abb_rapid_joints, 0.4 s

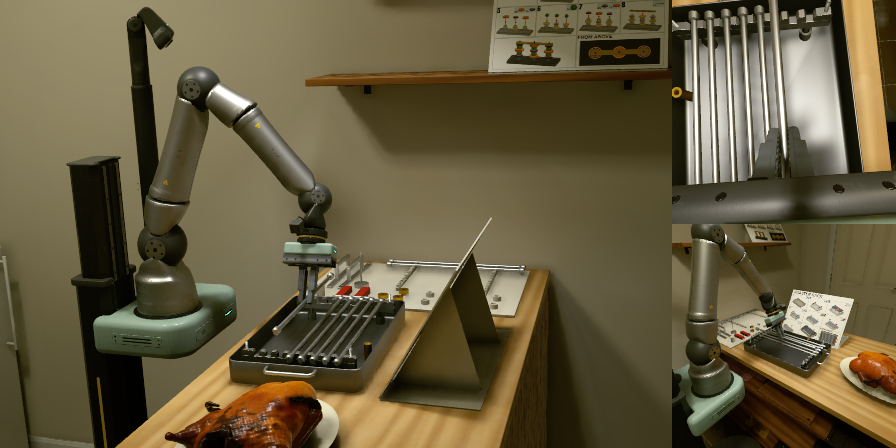R joints -11 13 -7 127 -33 46 118, 421 -60 115, 1 -42 -91, -100 -3 0, 9. Torso joints 497. Base. Camera 1052 -1712 690, -31 92 -23, 95 31 -4
MoveAbsJ [-11.0,12.8,-6.5,127.5,-33.5,46.4,117.9], vmax, fine, tool0;
g_MoveTo 8.8;
Set_torso [496.6];
Set_base [0.0,0.0,0.0];

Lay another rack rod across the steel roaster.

MoveAbsJ [-10.6,16.0,-6.0,128.7,-35.8,42.6,121.3], vmax, fine, tool0;
g_MoveTo 0.0;
